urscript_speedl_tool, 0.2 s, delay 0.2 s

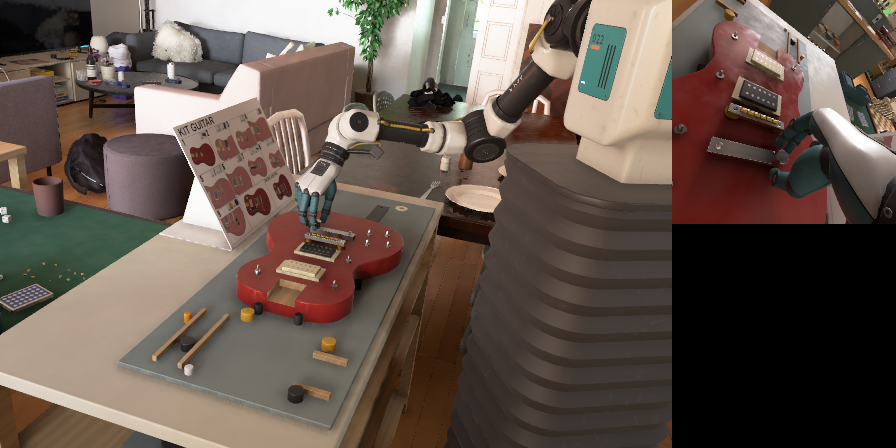R 3 525 1225, 0 100 1, -59 1 -81, 27, tips 15 26 124, 24 68 126, 6 68 125, -10 41 66, -21 39 59. Base. Camera 604, 3 40 92, 100 -9 0

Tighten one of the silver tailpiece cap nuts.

speedl(in_tool([-0.001, 0.002, 0.000, -0.01, -0.03, -1.80]), a=5)
rq_move(183)
set_thumb([0.000, 0.000, 0.000])
set_index([0.000, 0.000, 0.000])
set_middle([0.000, 0.000, 0.000])
set_ring([0.000, 0.000, 0.000])
set_little([0.000, 0.000, 0.000])
set_base([0.000, 0.000, 0.00])
